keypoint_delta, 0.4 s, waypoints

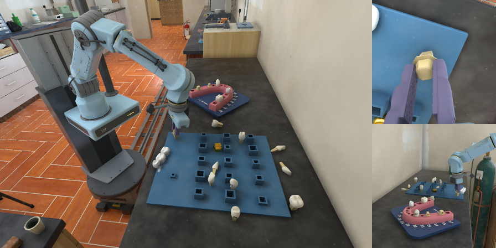R -67 439 550, -16 99 -6, -36 0 93, 18. Camera 491, -4 61 79, 100 6 0

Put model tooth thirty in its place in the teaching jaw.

R529475530496500522524502491
